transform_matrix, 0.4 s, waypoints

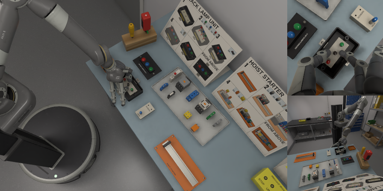R 496 -346 47, 11 -41 -90, -97 -25 0, 25, tips 0 -25 176, 30 122 160, 0 23 178, -30 121 160. Camera 124 -696 1287, 28 18 -94, 56 -83 0
matrix: 0.229 -0.967 0.111 0.496 -0.875 -0.255 -0.411 -0.346 0.426 -0.003 -0.905 0.047; gripper: 0.025; thumb: 0.000 -0.025 0.176; index: 0.030 0.122 0.160; middle: 0.000 0.023 0.178; ring: -0.030 0.121 0.160

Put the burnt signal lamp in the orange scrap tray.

matrix: 0.230 -0.967 0.112 0.496 -0.875 -0.256 -0.410 -0.346 0.425 -0.003 -0.905 0.044; gripper: 0.012; thumb: 0.000 -0.020 0.176; index: 0.030 0.125 0.157; middle: 0.000 0.015 0.178; ring: -0.030 0.126 0.156
